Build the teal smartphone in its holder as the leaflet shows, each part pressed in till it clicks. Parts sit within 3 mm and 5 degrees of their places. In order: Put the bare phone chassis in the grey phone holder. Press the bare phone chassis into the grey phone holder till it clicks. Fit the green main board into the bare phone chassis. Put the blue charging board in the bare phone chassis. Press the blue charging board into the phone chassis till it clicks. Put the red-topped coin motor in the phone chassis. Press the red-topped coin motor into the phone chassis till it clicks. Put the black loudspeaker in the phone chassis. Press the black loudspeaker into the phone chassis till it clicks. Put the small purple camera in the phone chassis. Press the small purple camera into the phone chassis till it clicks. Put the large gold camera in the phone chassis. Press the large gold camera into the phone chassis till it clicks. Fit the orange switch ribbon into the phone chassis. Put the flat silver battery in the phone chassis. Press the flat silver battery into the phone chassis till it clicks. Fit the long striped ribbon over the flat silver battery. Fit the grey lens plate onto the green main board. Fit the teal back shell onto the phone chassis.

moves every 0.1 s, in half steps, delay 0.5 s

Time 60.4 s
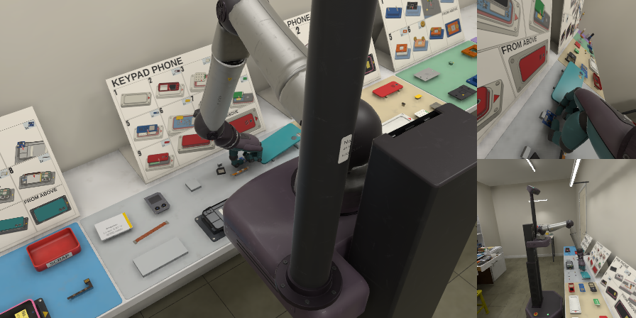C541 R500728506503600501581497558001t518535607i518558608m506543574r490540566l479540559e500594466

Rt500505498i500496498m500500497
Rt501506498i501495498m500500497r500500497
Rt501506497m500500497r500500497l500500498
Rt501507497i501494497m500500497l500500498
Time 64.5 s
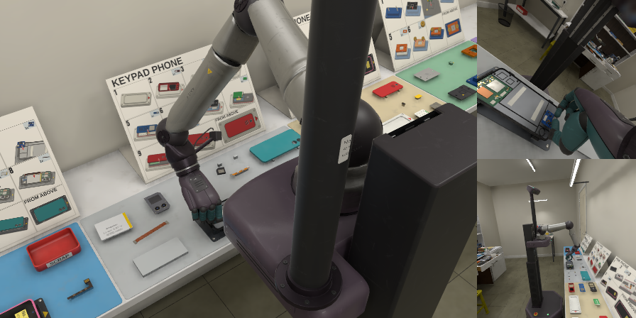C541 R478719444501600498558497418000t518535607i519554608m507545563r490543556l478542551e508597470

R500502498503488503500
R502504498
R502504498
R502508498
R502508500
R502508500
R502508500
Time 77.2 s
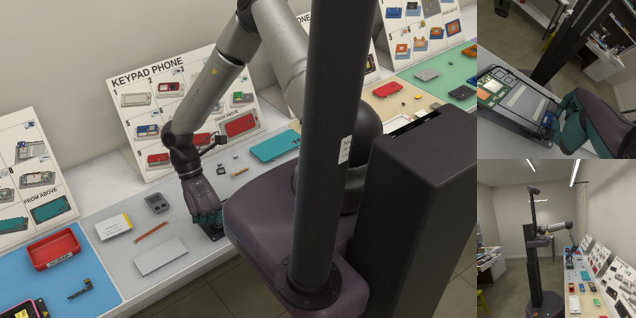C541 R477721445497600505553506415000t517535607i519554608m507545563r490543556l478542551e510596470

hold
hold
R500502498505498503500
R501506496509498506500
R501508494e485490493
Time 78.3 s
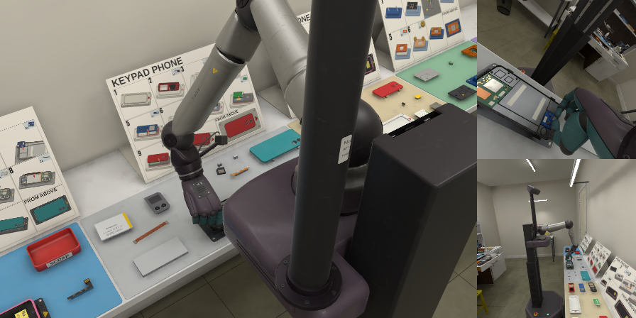C541 R477721444495600508553510416000t517535607i519554607m507545563r490543556l478542551e509594470

hold
R500508498
R500502498
R500502500
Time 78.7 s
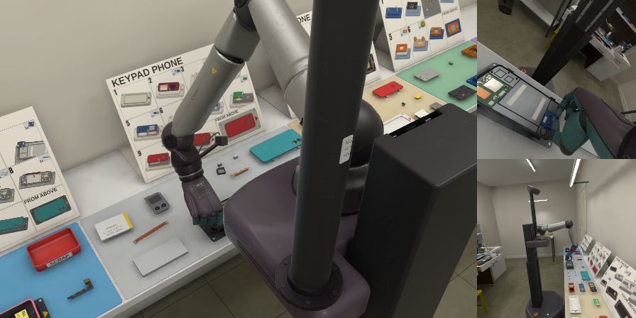C541 R477722444495599509554510417000t517534607i519553607m507545563r490543556l478542551e508594469

R500502502
R502502502
R504502501
R505502497
R504502493
R502502492
R497502493
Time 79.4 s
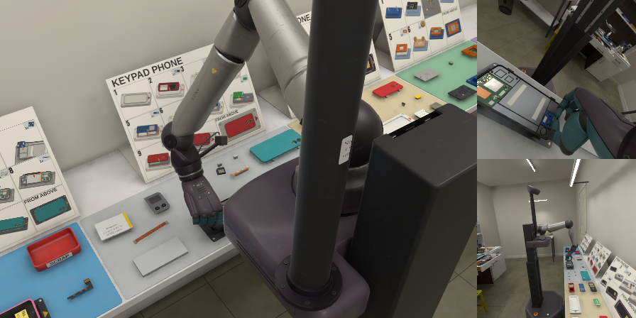C541 R477721444495599509554510417000t517534607i519554607m507545563r490543556l478542551e509594469

R498502498
R500504500
hold
R500508500
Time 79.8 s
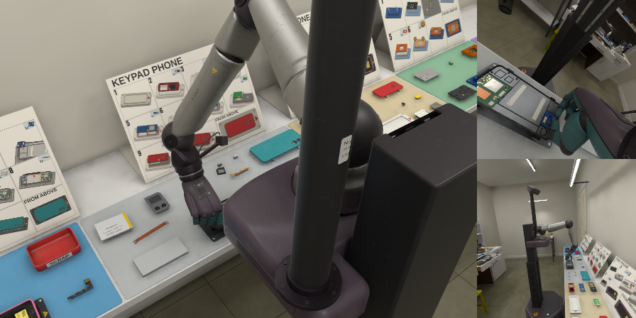C541 R477721444495599509554511417000t517534607i519553607m507545563r490543556l478542551e509593469

R500510500
R500514500
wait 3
R502506498t500504498i500497499
R502500498t500500501i500501500
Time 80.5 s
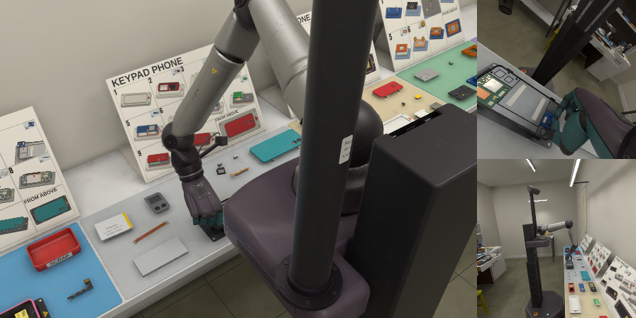C541 R477722444495599509554510417000t517534607i519553607m507545563r490543556l478542551e509593469

Rt500499500
R502498498
R502496498
R502494500500500500500t500501500
R503494507495500497500t500502500i499502501m500500502r500499502l500499501
R505496513487500493500i499503501m500499511r500498510l501497509
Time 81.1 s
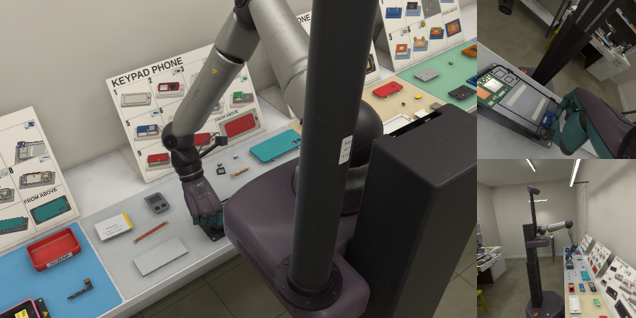C541 R477721444495599509554510417000t517534607i519554607m507545563r490543556l478542551e509594469

R508498520484500490500t500503499
R508500520482500490500
R507500514488500491500t500502500
R505502507
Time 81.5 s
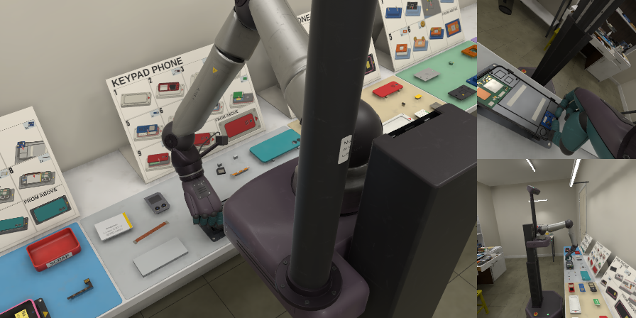C541 R477721444495599509554510417001t517534607i519554607m507545563r490543556l478542551e509593469

R502504500
R502508500
R502510498
R502510500
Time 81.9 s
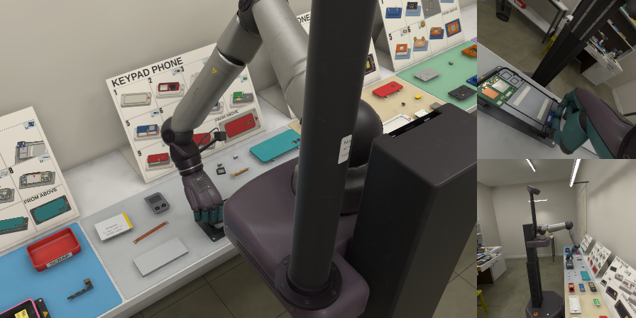C541 R478721447500600500554500416000t517537606i518557608m507543573r490541565l479539559e510597471

R502510498
R502510498
Rt500501500i500499500
Rt501503499i501497499m500500498r500500498l500501498
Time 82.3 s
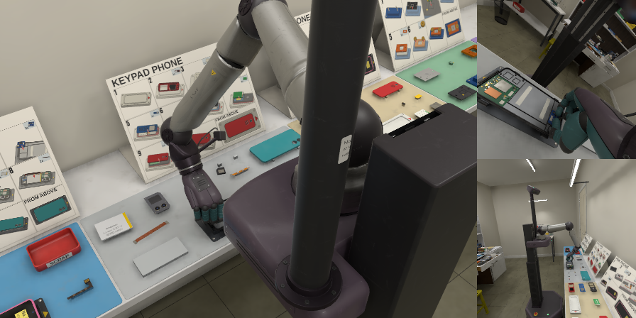C541 R479722448502600498554498416000t517537607i518557608m507543574r490541566l479539559e510599471

Rt501505498i501495498m500500497r500500497l501500497
Rm500500497l501500497
R502506500m500500497r500500497l501500497
Rm500500497r500500497
R502500500t500501500i500499501r500500498
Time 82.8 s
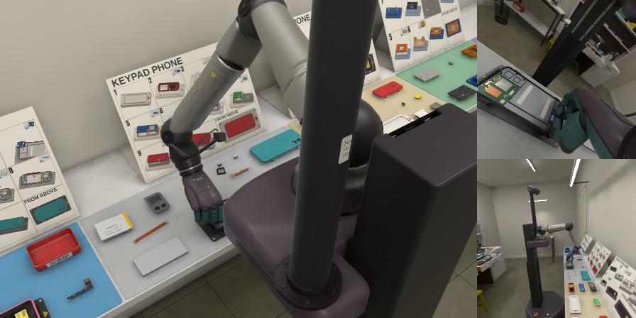C541 R479722448502600499554498416000t517537606i519557607m507543574r490541566l479539559e510600471

R502492500t500498501i500502502m500500501r500500501l500500501
R502482500t500494502i499505503m500499504l500500503
R502474500t500494502i499506502r500500502
R504468501500498500500i499504501m499500504r500500502l500500503
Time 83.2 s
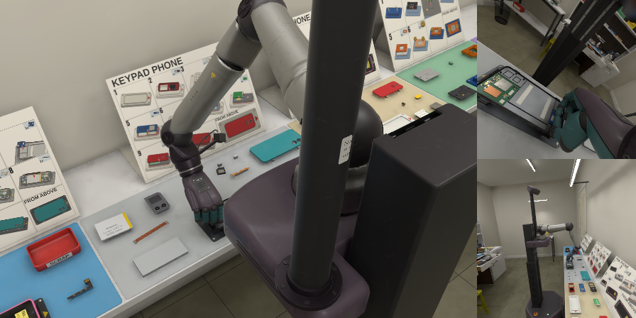C541 R479723447502600499554498416000t518541604i519554605m507543571r490541563l479539557e510600471

R511466505500492500500
R527466514500482500500t500498500i500501500r500500502
R553468530500472500500r499500502l500500501
R582470547500462500500t500498500i500501500e529456498
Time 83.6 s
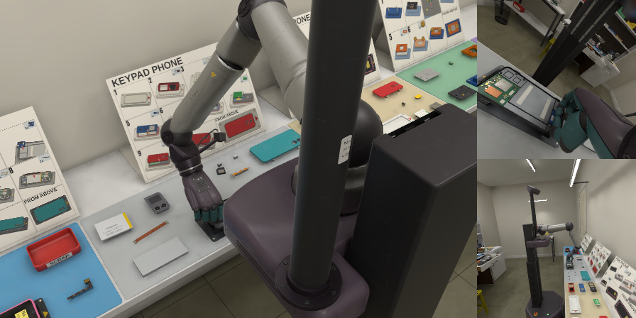C541 R479722448502600499554498416000t518539605i519555607m507543570r491540562l479539556e510599471

R607476563500456500500r500500501
R625482573498454500500t500498500i500502500
R632488577498454500500
R636492580500454500500t500498500i499502500
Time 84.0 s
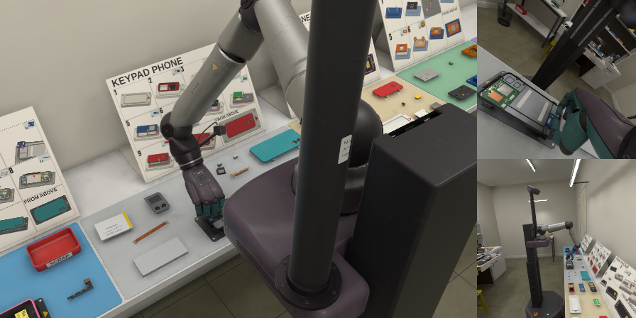C541 R480717448502600499557498418001t518535606i518560608m506543574r491540564l479539559e512595471

R638496580500454498500
R638498580500454498500
R638502580500454498500
R638506580500454500500
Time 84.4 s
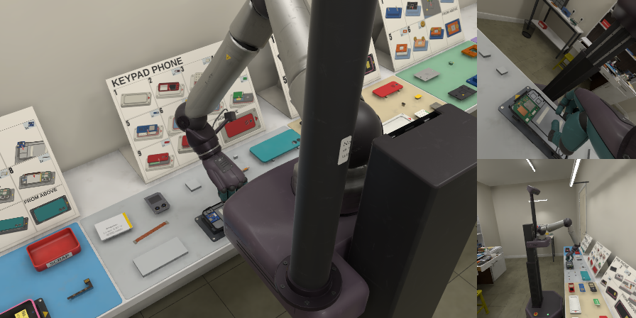C541 R495713457501600499574498433004t518533606i518561608m506543574r490540566l479539560e518588471

R638508580500452500500
R634512578500452498500
R632518577502452498500
R619522570502454498500
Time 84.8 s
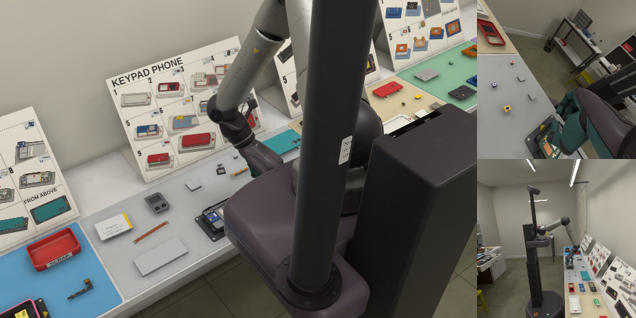C541 R517712470502600499589498454007t518531606i518563608m506543574r490540566l479539560e528583471

R603526560502458500500
R576528544502464500500
R549528528502472500500
R526522514502482500500
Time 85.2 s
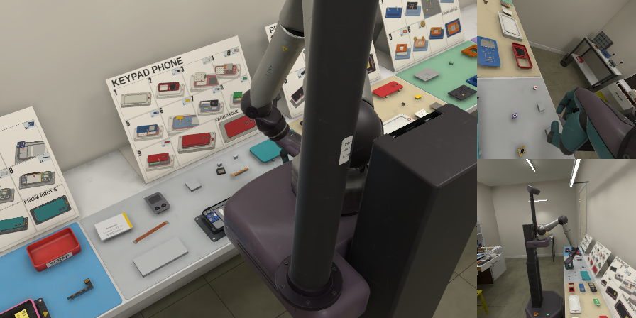C541 R539713483502600499598498479007t518531606i518563608m506543574r490540566l479539560e538581471

hold
hold
hold
hold
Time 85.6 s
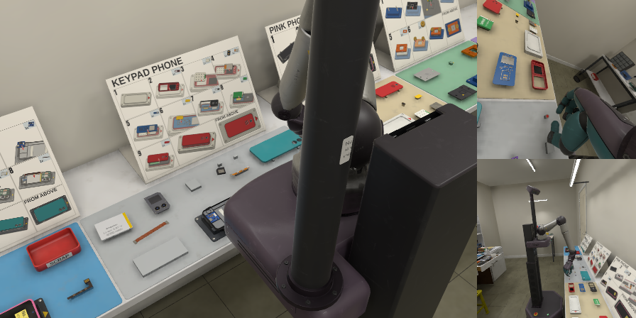C541 R557717494502600499600498503007t518531606i518563608m506543574r490540566l479539560e545582471

hold
R500500498
hold
hold
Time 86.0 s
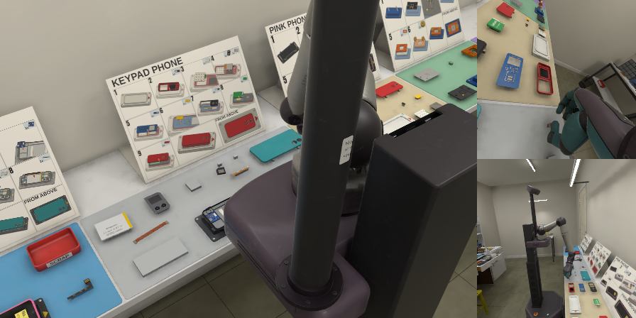C541 R560720496502600500599498511007t518531606i518563608m506543574r490540566l479539560e545584471

R499502496
R497508493
R494516490
R492524488
R494524490
R495520493
R499512496
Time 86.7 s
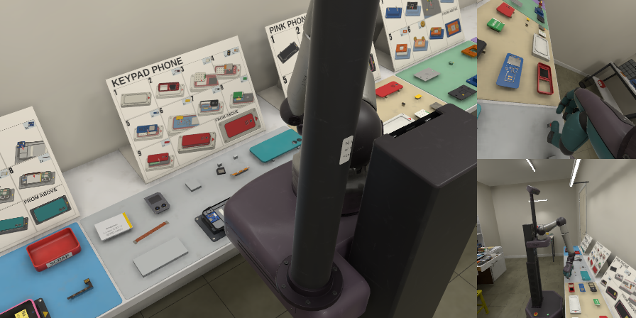C541 R560721496502600500599498511007t518531606i518563608m506543574r490540566l479539560e545585471

R500508498
R500504498
hold
hold
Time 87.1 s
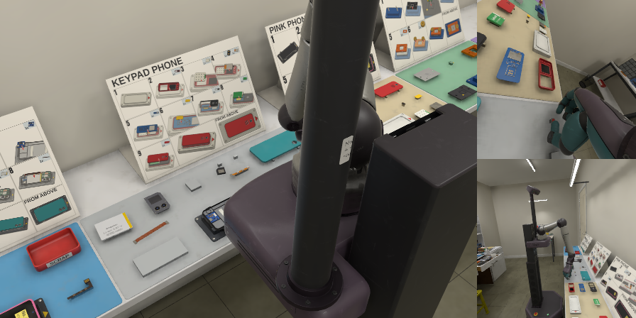C541 R559724494502600500599498511007t518531606i518563608m506543574r490540566l479539560e544587472

Rt500505500i501495500
hold
Ri501495500
Ri501495500
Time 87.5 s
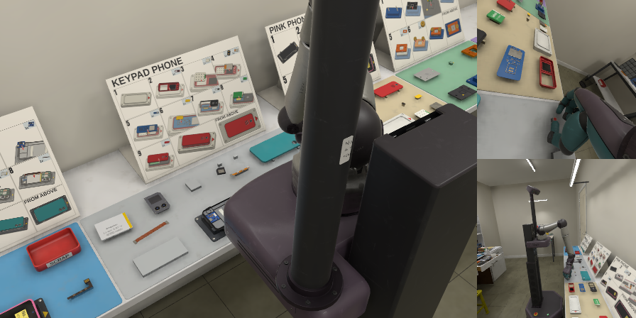C541 R559726494502600500599498511007t518531606i518563608m506543574r490540566l479539560e544589473

Ri500495500
Rt500501500i500495500
Rt500499499i500499498
Rt500502498i500497497m500500498r500500498l500500498
Rt501505496i501495496m500500497r500500497l501500497
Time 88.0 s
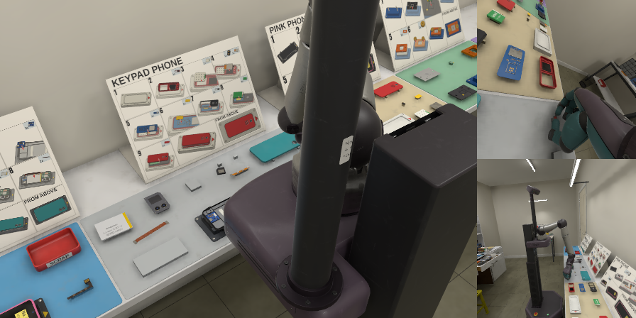C541 R559726494502600500599498511000t518535606i519558608m506543574r490540566l479539560e544589473

Rt501505497i501496498
Rt501506497i501494498m500500497r500500497l501501497
Rm500500497r500500497
Rt500504498i501496498m500500497l500500498
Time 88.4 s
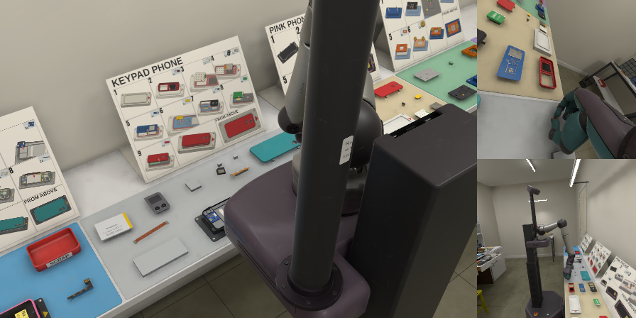C541 R559726494502600500599498511000t518535607i519555609m506543574r490540566l479539560e544589473

Rt499503499i500498499m500500497r500500497l500500498
Rm500500497r499501498
Rm500501498l500501499
Rt500503499
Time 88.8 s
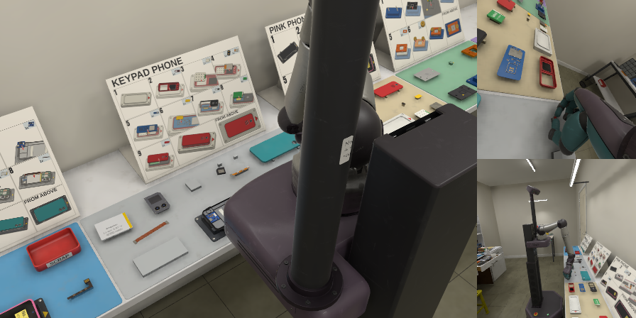C541 R559726494502600500599498511000t518535606i519555608m506543571r490540562l479539557e544589473

R500496498
R500488498
R493480494500496500500
R482470490500494500500
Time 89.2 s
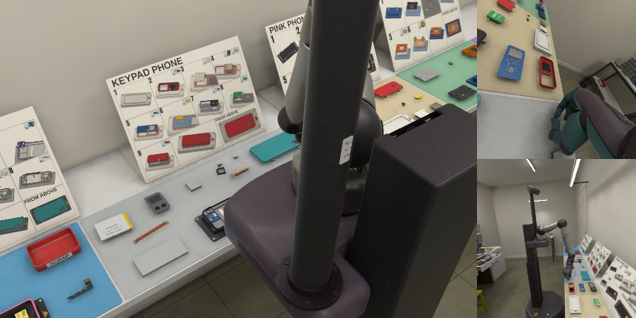C541 R559726494502600500599498511000t517535606i519555608m506543567r490540559l479540554e544589473

R464468479500488500500
R444468469500486498500
R422472456500484498500
R403474447500482500500
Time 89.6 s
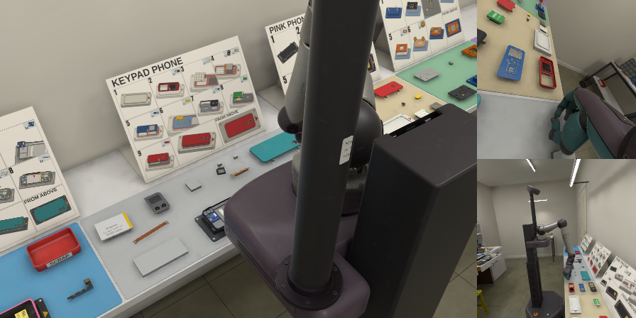C541 R559725494502600500599498511000t517535606i519555608m506544566r490541559l479541554e544589473

R387478439500482500500
R374480432500480500500
R367482427500480500500
R361484425500478500500
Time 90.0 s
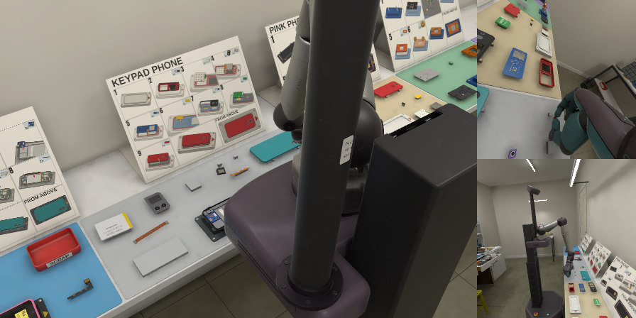C541 R555721492502600500599498515000t517535606i519555608m506544566r490541559l479541554e541584471

R359488425500478500500
R359490425500478500500
R360494423500478500500
R361496423498478500500
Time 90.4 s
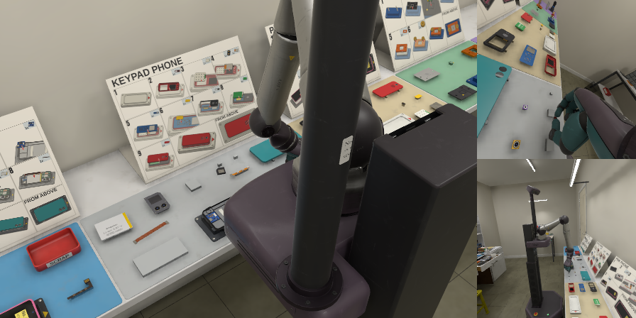C541 R537717483503600501597497526000t517535606i519555608m506544566r490541559l479541554e529581470

R365500426498478500500
R370504430500480502500
R385510437500480502500
R404516445500482502500
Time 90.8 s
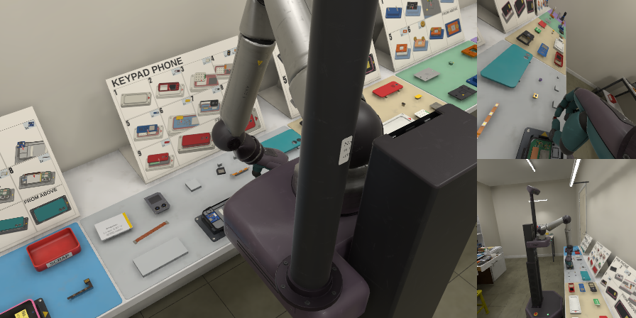C541 R514715472503600501593497537000t517535606i519555608m506544566r490541559l479541554e514581467

R431520462500484500500
R456522476500488500500
R480518487
R493512494500496502500
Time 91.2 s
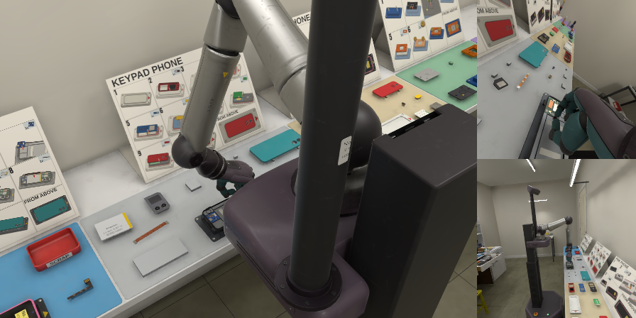C541 R492715460503600501588497548000t517535606i519555608m506544566r490541559l479541554e498584462

R500504498
hold
hold
hold
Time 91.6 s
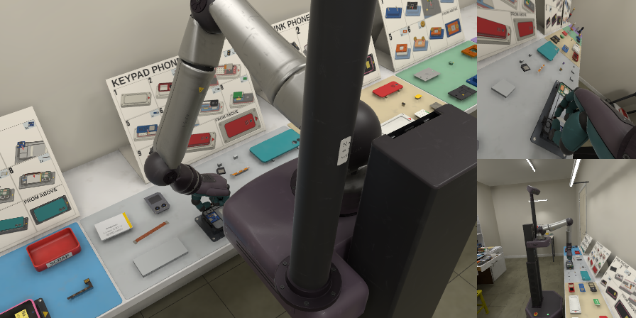C541 R479717453503600501583497555000t517535606i519555608m506544566r490541559l479541554e488589458

hold
hold
R504498501
hold
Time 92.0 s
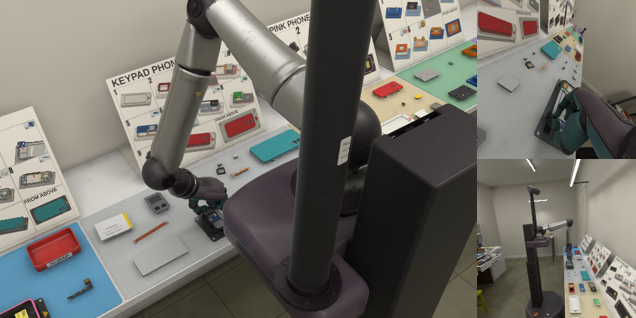C541 R477719452502600501582497557000t517535606i519555608m506544566r490541559l479541554e487591458

hold
hold
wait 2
R502502498500500498500
R501504496502500498500
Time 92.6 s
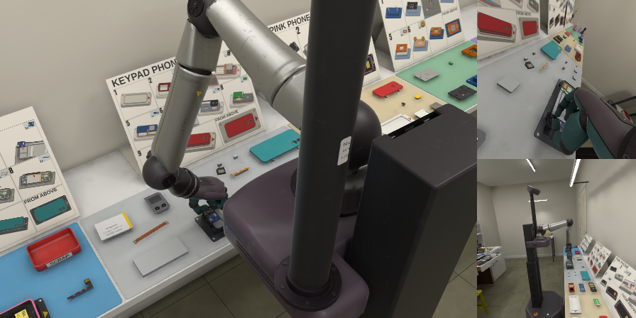C541 R477719453502600501582498557000t517535606i519555608m506544566r490541559l479541554e487590458

R501508496
R500508498
R502510498
R502508498
R502506498
R502504500t500502499m500500501r500500501
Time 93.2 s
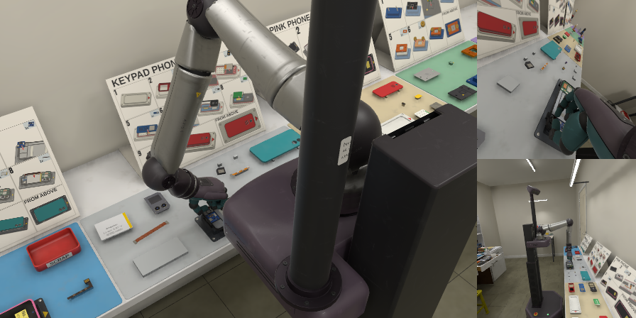C541 R477720453503600502582497557000t517535606i519555608m506544566r490541559l479541554e487591457

Rt500501500i500499500r500500501
Rt500499500i500501500m500500499r500500499
Rt500498500i500502500m500500499r500500499
hold
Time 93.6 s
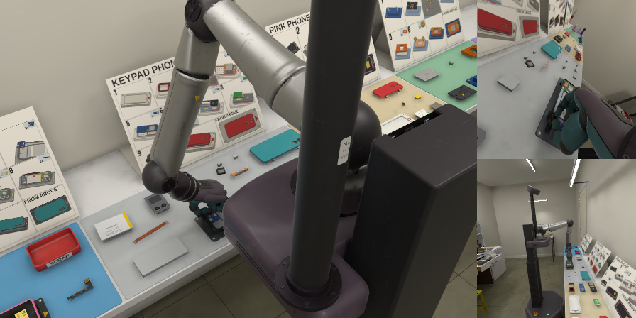C541 R477721452503600502582496557000t517535606i519555608m506544566r490541559l479541554e486592457

hold
hold
hold
R502498498
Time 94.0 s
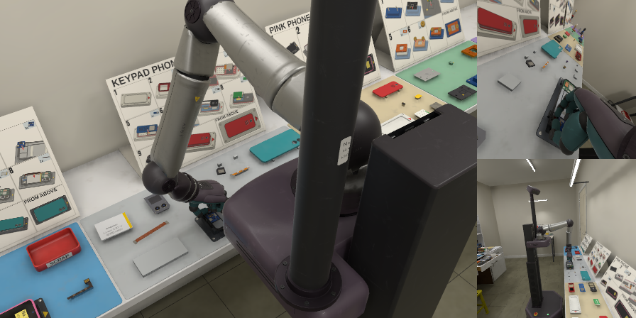C541 R477722453503600502582496557000t517535606i519555608m506544566r490541559l479541554e486593457

R502492498t500499501
R500488498
R494488490497500503500t500501500i499502500m500500502r500500502l500500502
R486494482495500505500t500502500m500501504r500500504
R487500483m500500504
R492502490497500503500m500501504r500500503l500500502
R499504496i500500499m500500502r500500502
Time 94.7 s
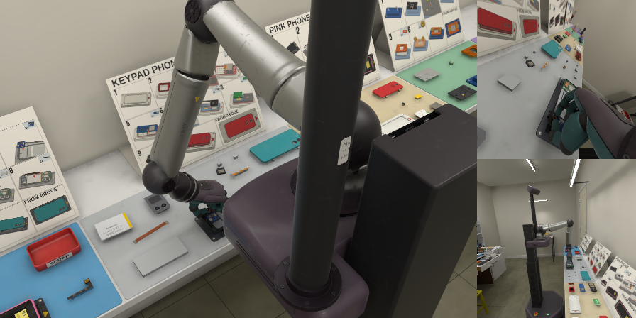C541 R477721452503600502582496557002t517534606i519557608m506544565r490541559l479541553e486593457

R500504498m500500502r500500502l500500502
R502506498m500500502r500500502
R502506498m500500502r500500502l500500501
R502506500m500500502
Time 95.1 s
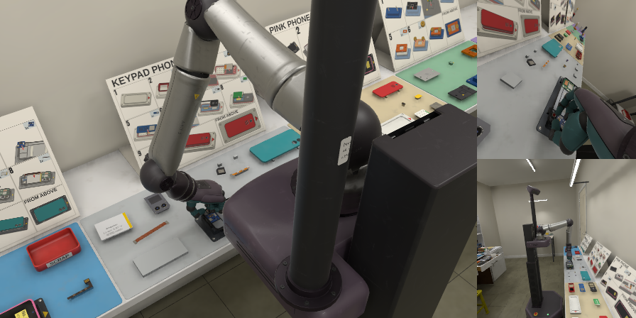C541 R475720451501600501582499557002t517535606i518559608m506544568r490541561l478540555e486592457

R502506500l500499501
Ri500499501m500500502
hold
Rm500500501l501500501
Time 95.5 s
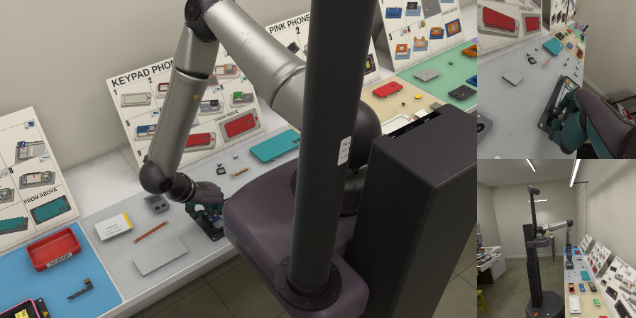C541 R475721450500600500582500558001t517535606i518559608m506544571r490541564l478540558e486592457

hold
Rl501500501
hold
R500500498i500501502
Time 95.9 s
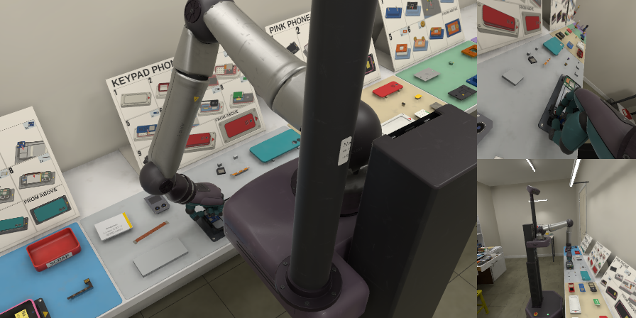C541 R475722450500600500582500557001t517535606i518559607m506544574r490541566l478540559e486593457

R500494498
R500486498
R502478500
R505468505500502500500t500499500i499501500
R505462515500506500500i500501499
R508460539500512500500t500494501i499505499
R513464571500518498500
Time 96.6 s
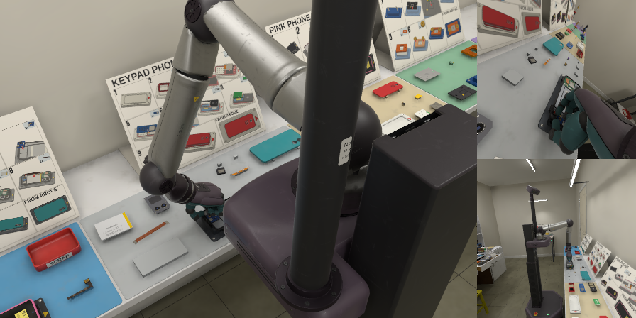C541 R475721450500600500582500557001t517535606i518559608m506544574r490541566l479539560e486593457

R519472605500524498500t500490501i499510500
R525484633500528498500
R527496652502530498500t499494500
R528508658502530498500t500498499
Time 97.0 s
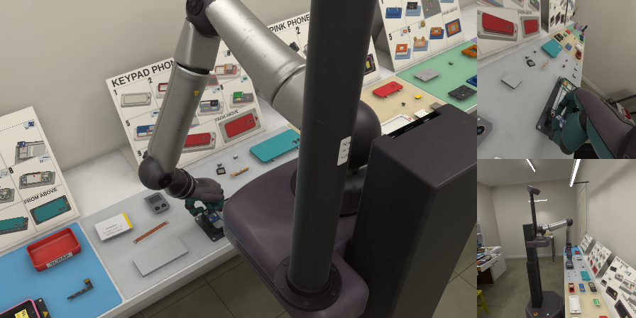C541 R475717451500600500582500557002t517535606i518560609m506544574r490541566l479539560e487589457

R526520647502528498500t500499499
R523530626500526498500
R518536594500520500500
R513536558502516500500
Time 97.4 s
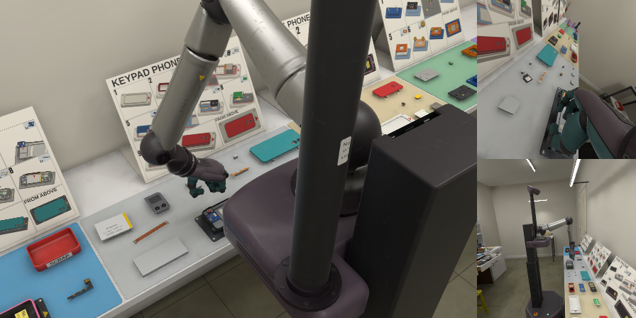C541 R477713465501600500588499547016t517526608i517569608m506544574r490541566l479539560e495585461

R507528530
R504516511
hold
R502502500
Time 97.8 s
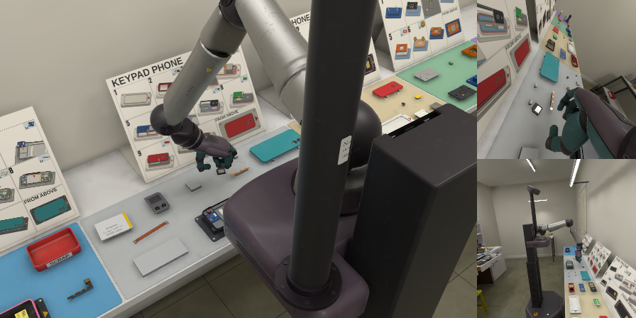C541 R481715489503600500595498532019t517524607i517571608m506544574r490541566l479539560e503591467

R502500500500500500500
hold
hold
hold
